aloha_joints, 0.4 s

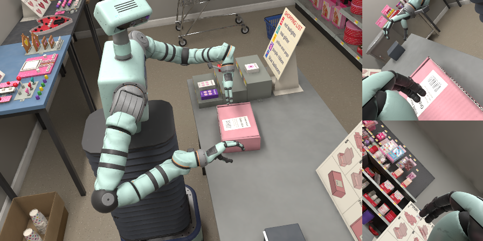R joints -26 51 -6 137 -47 -32 103, 387 -318 961, 81 4 -58, 58 2 82, 60, tips 12 3 104, 17 75 105, 3 75 105. L joints 50 35 -34 103 110 -98 -6, 436 52 944, 1 -3 -100, 7 100 -3, 60, tips 13 -2 105, 18 -76 106, 4 -75 105. Torso joints 264. Base. Camera 211 -1153 1832, 0 78 -63, 99 -10 -12
[0.869, 0.606, -0.597, 1.801, 1.927, -1.716, -0.101, 0.75, 0.013, -0.002, 0.105, 0.018, -0.076, 0.106, 0.004, -0.075, 0.105, -0.448, 0.886, -0.100, 2.392, -0.821, -0.567, 1.803, 0.74, 0.012, 0.003, 0.104, 0.017, 0.075, 0.105, 0.003, 0.075, 0.105, 0.264, 0.000, 0.000, 0.000]

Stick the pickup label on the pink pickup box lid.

[0.862, 0.744, -0.499, 1.755, 2.111, -1.802, -0.191, 0.75, 0.013, -0.003, 0.105, 0.018, -0.076, 0.106, 0.004, -0.076, 0.105, -0.449, 0.887, -0.098, 2.391, -0.825, -0.572, 1.810, 0.74, 0.013, 0.003, 0.104, 0.017, 0.075, 0.105, 0.003, 0.075, 0.105, 0.263, 0.000, 0.000, 0.000]
